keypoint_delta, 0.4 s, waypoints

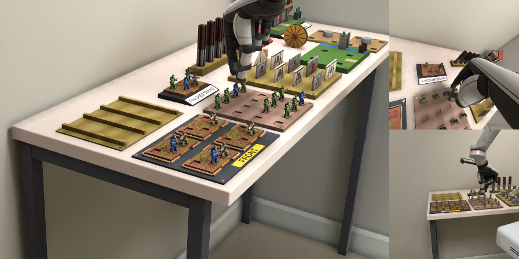R 113 431 1329, -1 100 3, -30 -3 95, 4, tips 21 48 177, 22 85 178, 9 62 105, -14 57 94, -30 56 84. Camera 501, 2 40 92, 100 -5 0

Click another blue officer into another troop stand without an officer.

R499528500498501507500500498t500502500i500499500m500499500r500500500l499500500
